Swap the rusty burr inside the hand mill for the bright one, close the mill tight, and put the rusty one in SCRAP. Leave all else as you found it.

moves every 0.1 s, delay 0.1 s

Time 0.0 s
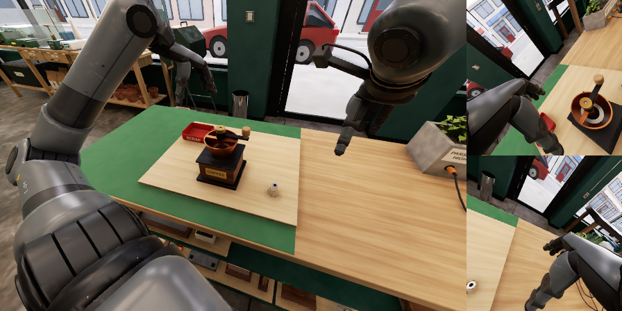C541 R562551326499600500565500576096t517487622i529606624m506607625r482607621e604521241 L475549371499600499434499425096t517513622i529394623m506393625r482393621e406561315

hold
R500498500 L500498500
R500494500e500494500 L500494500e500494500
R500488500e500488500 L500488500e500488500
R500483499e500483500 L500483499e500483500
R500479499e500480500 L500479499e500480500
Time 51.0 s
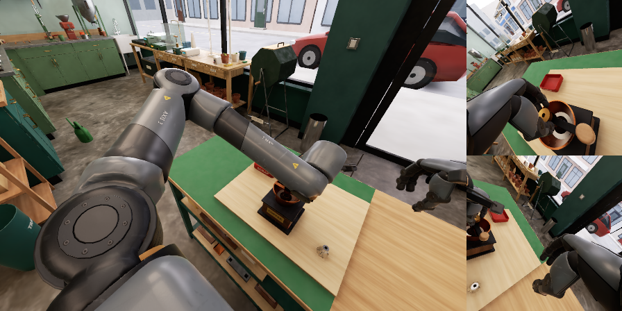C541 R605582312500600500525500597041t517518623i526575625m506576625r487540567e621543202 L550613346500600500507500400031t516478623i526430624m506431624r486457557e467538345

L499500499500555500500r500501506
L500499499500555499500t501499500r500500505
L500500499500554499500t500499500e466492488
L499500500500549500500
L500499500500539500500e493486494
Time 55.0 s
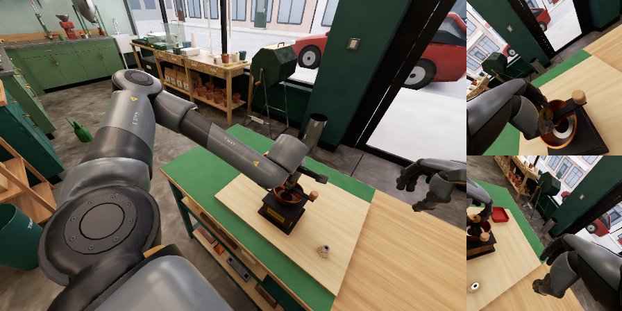C541 R605582312500600500525500597041t517518623i526575625m506576625r487540567e622543202 L550613346501600500455500411022t516474623i525435625m506436624r487458557e452538343

L500501501500445501500
L500501501499445501500
L500501501499447501500i500506498e544501496
L500501500500463501500e531493495
L500501500500485501500
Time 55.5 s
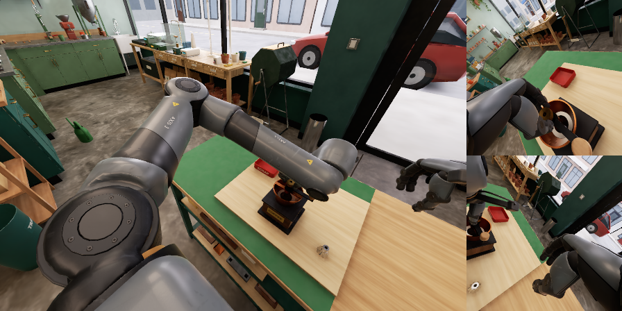C541 R605582312500600500525500597041t517518623i526575625m506576625r487540567e622543202 L550613346501600500553499415022t516474623i525435625m506436624r486458556e477542345

L500501501499497501500
Lt503483495i499508497m500508497
Lt503484496i499507498m500507497
L500501501499501501500t501493499i500503499m500503499
L500501501499504501500t500501500i500499500m500499500
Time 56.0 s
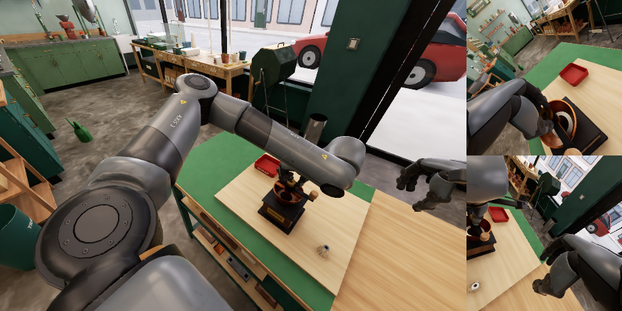C541 R605582312500600500525500597041t517518623i526575625m506576625r487540567e622543202 L550612346501600501564500423021t516474623i525435624m506436624r486458556e480540344

L500501501500508500500t500501500i500499500m500498500
L500501500500514500500t500502500i500498500m500498500
L500500500500527500500t500502500i500497500m500498500
L500500500500541500500t500504500i500495500m500495500r500500501e469492502
L499500500500548500500t501504500i500495500m500493500r500501505
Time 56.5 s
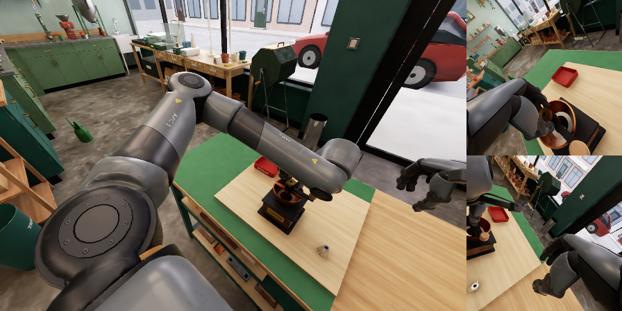C541 R605582312500600500525500597041t517518623i526575625m506576625r487540567e621543202 L550613346500600500542500409027t516477624i525433624m506433624r486458556e475539344

L499499499500549500500m500495500
L500499499500550500500t501500500r500501505e455494495
L500500500500550500500r500501505
L500500500500551500500r500501505
L500500499500550499500e465494489
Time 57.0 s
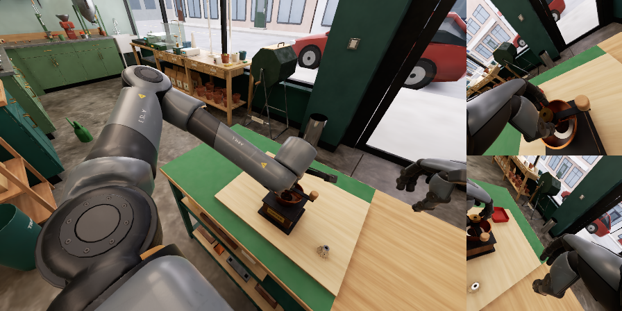C541 R605582312500600500525500597041t517518623i526575625m506576625r487540567e622543202 L550613346499600500452499412035t517480624i526428624m506427624r487459563e453536343

L499499500500546499500
L499499501500541499500
L500499501500538500500e498485495
L501500501500532500500
L501499501500529500500
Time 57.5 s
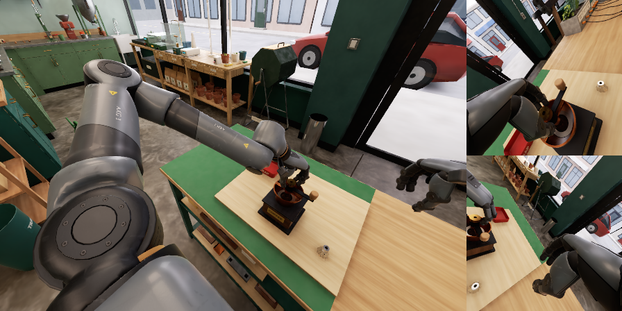C541 R605582312500600500525500597041t517518623i526575625m506576625r487540567e622543202 L549613345499600500402499479035t517479624i526428624m506427624r487460566e442531338

L500500501500528500500
L500499500500530500500e508509506
L500500499500533500500e507522509
L499500499500535500500
L499500499500540501500
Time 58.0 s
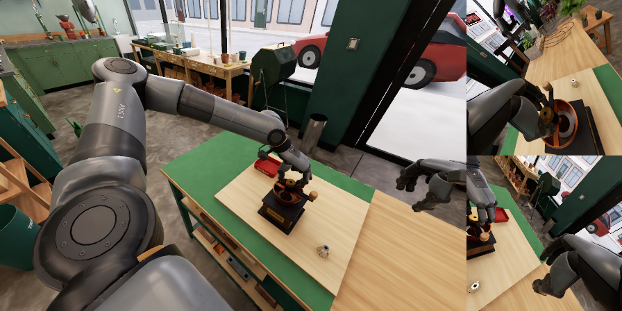C541 R605582312500600500525500597041t517518623i526575625m506576625r487540567e622543202 L550613346500600500406500535035t517479624i526428624m506427624r487460566e446533341

L500500499500545501500
L500500499500533500500
L500500499
hold
hold
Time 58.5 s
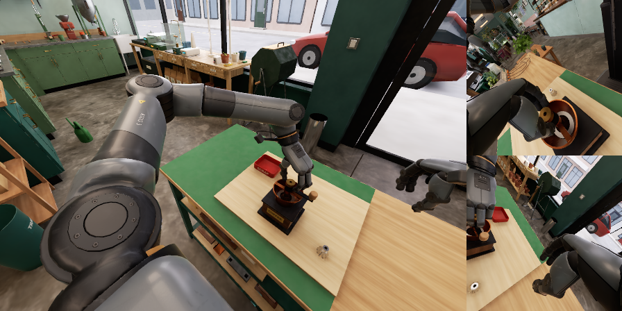C541 R605583312500600500525500597041t517518623i526575625m506576625r487540567e621543202 L549613345501600500442500581035t517479624i526428624m506427624r487460566e456541344

L499500500500501500500
Lt500498500m500501500
L501501500500499501500t500495500i500504500m500504500
L500500500500498501500
L499499500500498500500t500496500m500504500
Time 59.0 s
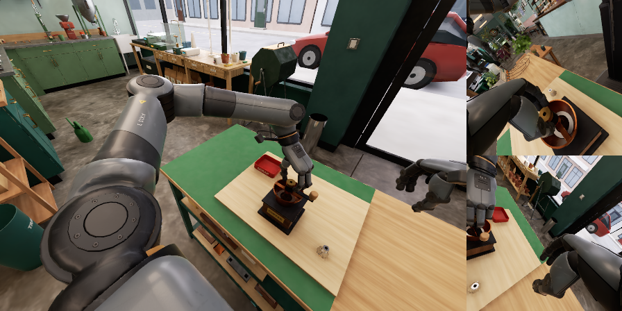C541 R605583312500600500525500597041t517518623i526575625m506576625r487540567e621543202 L549613345500600500442500581032t517477624i526428624m506429624r487460566e457541344

L499499500500497500500t500496500i500504500m500505500
L500500500500496500500t500501500
L501500500500496500500t500498499i500499500m500500499
L500500500500494500500t501489497i500503499m500503498r500500498
L500500500500490499500t502480494i500507498m500506497r500500497
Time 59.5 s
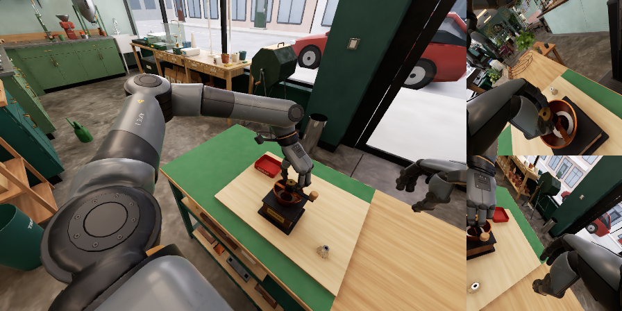C541 R605582312500600500525500597041t517518623i526575625m506576625r487540567e622543202 L550613346500600500437500578025t517475624i525433624m506434624r487460566e456540344

L500500500500477500500t502479494i499509498m500508497
L500500500500463500500t502479494i499510497m500508497r500500497e478481491
L500500500500459500500m500509497r500500497
L501499500500464500500t502481494
L501500500500468499500r500500497
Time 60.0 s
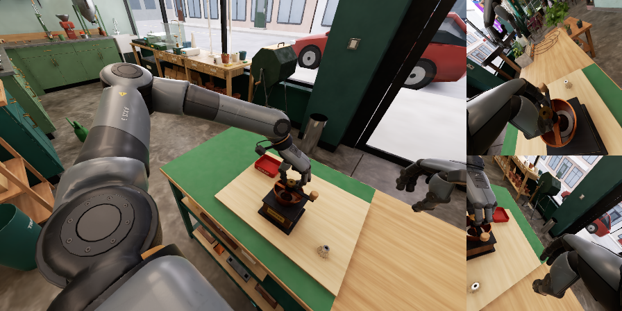C541 R605582312500600500525500597041t517518623i526575625m506576625r487540567e622543202 L550613346499600500407499538021t516471623i525433624m506434623r487460562e447534341

L501500500500469499500
L501500500499469500500
L501500500500468500500r500499498
L501500501500466500500
L501500501500461499500
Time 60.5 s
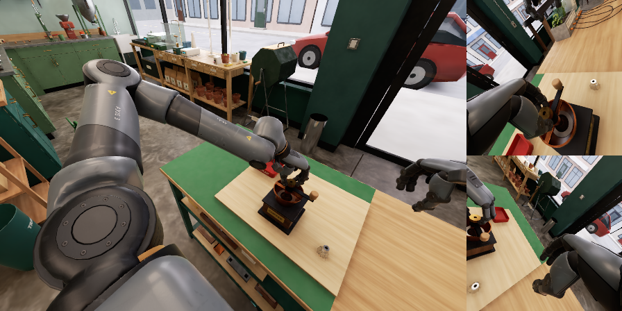C541 R605582312500600500525500597041t517518623i526575625m506576625r487540567e622543202 L550613346499600500402499478021t516472623i525433624m506435623r487459559e442533339

L501500501500453499500t503480494r500499499
L501500502500448499500
L501500502500447500500
L501500502500445500500e549507510
L501500502500445500500
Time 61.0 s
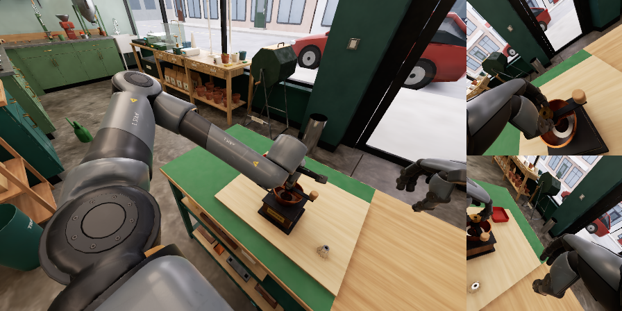C541 R605582312500600500525500597041t517518623i526575625m506576625r487540567e622543202 L550613346500600499455500411021t517472623i525433624m506435623r487458557e452539343

L500500502500458501500
L500499502500480501500
L500497502
L500493502
L500490502
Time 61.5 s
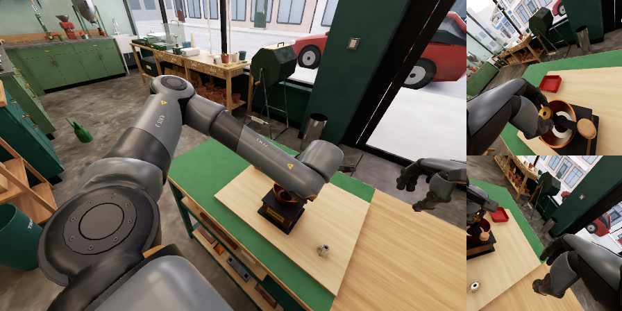C541 R605582312500600500525500597041t517518623i526575625m506576625r487540567e621543202 L549612346501600500513500401021t517472623i525434624m506436623r487458557e467541345

L500488502
L500489501
L500491499
L500494499
hold
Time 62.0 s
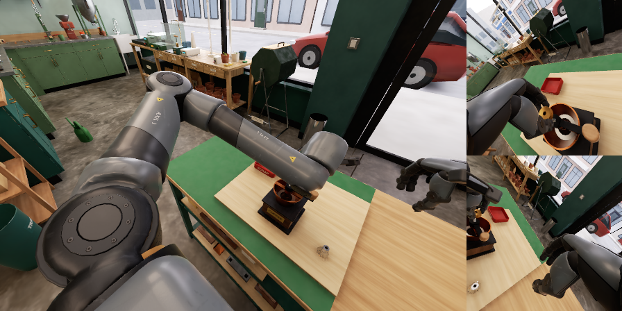C541 R605582312500600500525500597041t517518623i526575625m506576625r487540567e622543202 L550607346500600500513500401021t517472623i525433624m506435623r487458557e466539345

L500499500500499500500
hold
L500500500
hold
hold
L499500499
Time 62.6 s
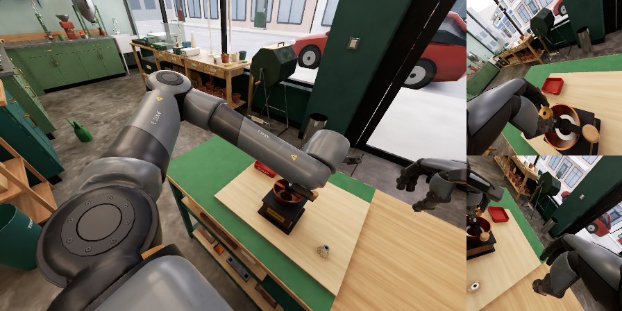C541 R605582312500600500525500597041t517518623i526575625m506576625r487540567e622543202 L550606346500600500513500401021t517472623i525433624m506435623r487458557e466539345

hold
L500499499
hold
hold
L497500501500503500500e496496499
L494501502500507500500
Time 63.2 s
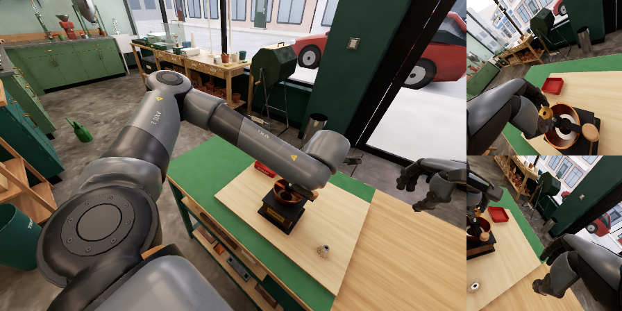C541 R605582312500600500525500597041t517518623i526575625m506576625r487540567e622543202 L549606346500600500513500401021t517472623i525433624m506435623r487458557e466539345

L489501504500511500500
R498500501 L485502505500514500500
R492501504500501500500 L483502506500516500500
R485504509500502500500 L482503506500517500500
R476507515500504500500 L482504506500517500500
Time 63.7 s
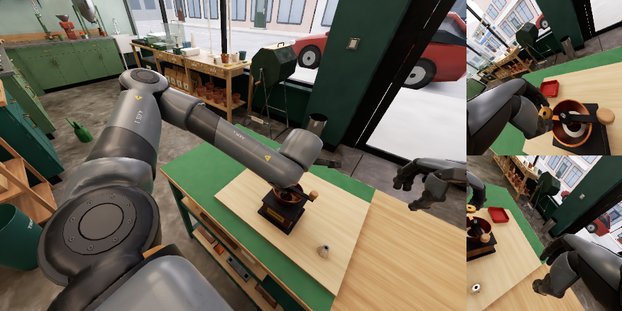C541 R603583313500600500526500596041t517518623i526575625m506576625r487540567e622543203 L542607348500600500488500401021t517472623i525433624m506435623r487458557e454538343

R467509520500505500500 L483505506500517500500
R461510523500505500500 L483509506500517500500
R459511525500506500500 L482512506500517500500
R459511525500506499500 L482516506500517500500
R459511524500506499500 L483519505500517499500
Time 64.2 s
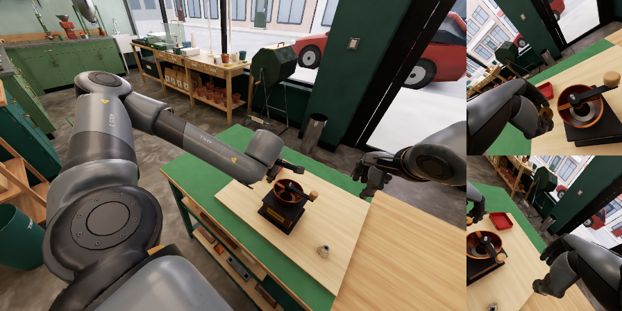C541 R583588325500600500536500593041t517518623i526576625m506576625r487540567e619544221 L533612352500600500456500410021t517472623i525433624m506435623r487458557e436537337

R458511525500506500500 L483523505500517499500
R458511525501506500500 L483526506500517500500
R459512525501506500500 L483529506500517500500
R460512524501506500500 L483532506500517500500
R464514521500505500500 L483534506500517500500
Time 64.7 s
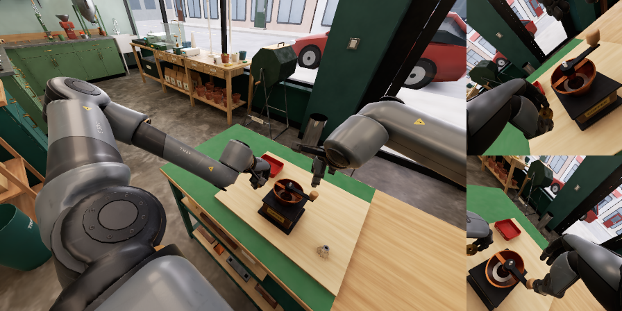C541 R560595339500600500547500588041t517518623i526576625m506576625r487540567e607545245 L523627354500600500429500430021t517472623i525433624m506435623r487458557e425538331

R470517518500504500500 L483536506500517499500
R483519510 L483536506500517499500
R495517503 L484536504500516500500e504510504
R501510499501500500500 L490534502500511500500
L497530501500505500500
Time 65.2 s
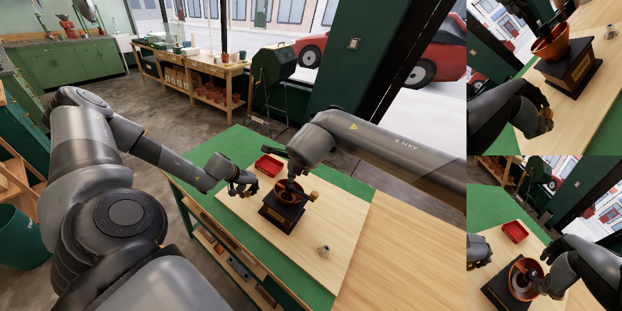C541 R549604345500600499551501586041t517518623i526576625m506576625r487540567e597548257 L514647357500600500411500455021t517472623i525433624m506435623r487458557e424543331

L499523500
L499514500
L500506500
hold
hold
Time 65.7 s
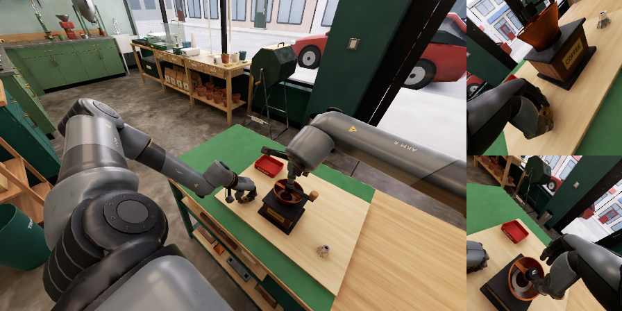C541 R549604345500600500551500586041t517518623i526576625m506576625r487540567e597548257 L514656358500600500409500458021t517472623i525433624m506435623r487458557e426550333

hold
hold
hold
R500507502 Lt501490498i500505499m500504499
R501514504 Lt500501500i500501500m500501500
R501521505 Li500499500m500499500
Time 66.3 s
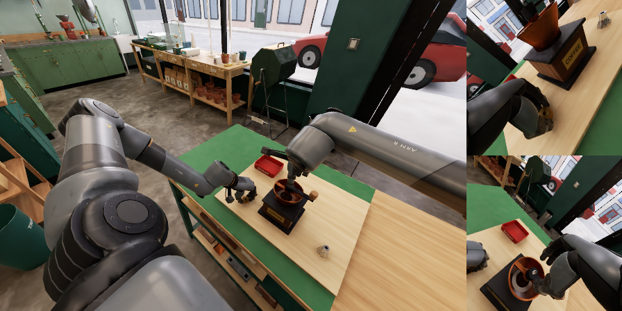C541 R549605345500600500551500586041t517518623i526576625m506576625r487540567e597549257 L514656358500600500409500458021t517472623i525433624m506435624r487458557e426550333

R501524504 Lt500502500i500499500m500499500
R500522502 L499502500t500502500i500498500m500498500
R499516501 Lt500503500i500498500m500498500
R500508500 Lt500508501i501493500m500493500r500501504
Lt500510501i501492500m500493500r500502506
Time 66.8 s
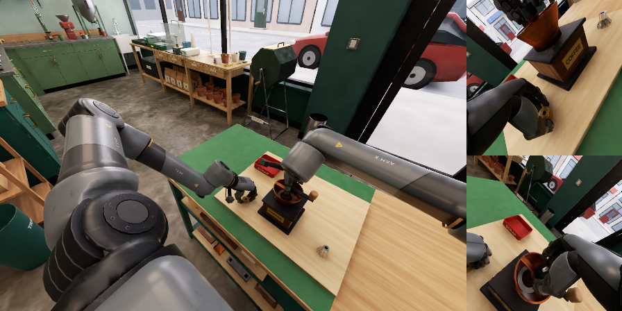C541 R549616347500600500551500586041t517518623i526576625m506576625r487540567e595554258 L514656358500600500409500458026t517473623i526430624m506432624r487458557e425550333

Lt500512501i501492500m500495500r500502506
R500500500 Lt500513501i500498500r500501505
Rt500503500i500497500m500497500 Lt500512501i500502500r500500504
Rt500508500i499492500m500492500 Lt500511501
Rt500512500i499488500m500488500 Lt500510501i500503500
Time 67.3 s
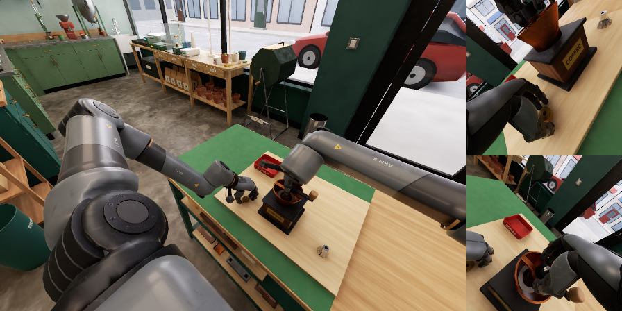C541 R549617347500600500551500586040t517518623i526575625m506575625r487540567e595554258 L514656358500600500409500458039t517479623i526423624m506425624r487460565e425550333

Rt500505500i499495500m500495500
Rt501512497i500495499m500495498r500500498
Rt503529489i499489495m500489494r500500497
Rt504536484i499484494m500485493
Rt505537482i499482493m500485493r500500497
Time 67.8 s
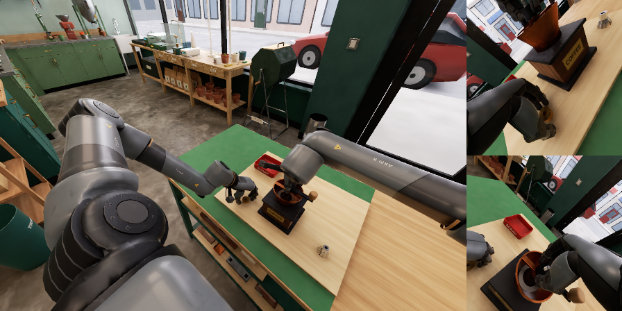C541 R549617347500600500551500586020t517529623i525565624m506564623r487540566e595554258 L514655358500600500409500458040t517482623i526426624m506425624r487460566e425550333

R501497502t506540479i498480492m500484492r500500497 L499501500
R501490502t508544475i498477491m500481491r500500497 L499495500
R501480502r500500497 L499486500t499504500
R501468502m500481490r500500497e503489499 L502472500t500496500
R504461500t508541476i498479491m500482490 L505461499t500493500
